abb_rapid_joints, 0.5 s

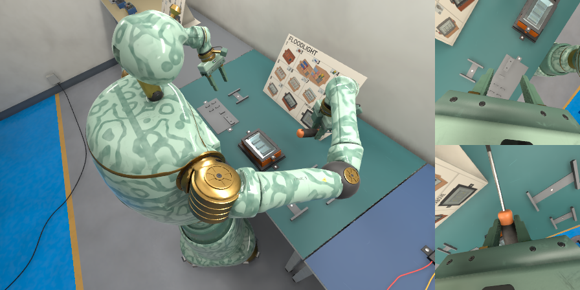R joints 72 24 -65 77 119 -124 -64, 521 -130 143, -14 10 -98, -41 -91 -4, 29. L joints 99 82 -95 134 120 -84 3, 356 276 222, 11 -31 -95, -95 -32 0, 58. Torso joints 348. Base. Camera 36 -443 855, 17 57 -81, 84 -51 -18
T_ROB_R: MoveAbsJ [72.4,23.8,-65.2,77.5,118.7,-123.9,-64.2], vmax, fine, tool0;
T_ROB_R: g_MoveTo 29.3;
T_ROB_L: MoveAbsJ [99.2,82.2,-94.7,133.7,119.5,-83.6,3.1], vmax, fine, tool0;
T_ROB_L: g_MoveTo 58.1;
Set_torso [347.6];
Set_base [0.0,0.0,0.0];

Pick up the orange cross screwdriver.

T_ROB_R: MoveAbsJ [66.3,32.0,-62.7,102.2,118.6,-96.1,-17.2], vmax, fine, tool0;
T_ROB_R: g_MoveTo 0.0;
T_ROB_L: MoveAbsJ [101.0,65.9,-96.5,129.7,119.2,-64.0,-4.9], vmax, fine, tool0;
Set_torso [346.4];
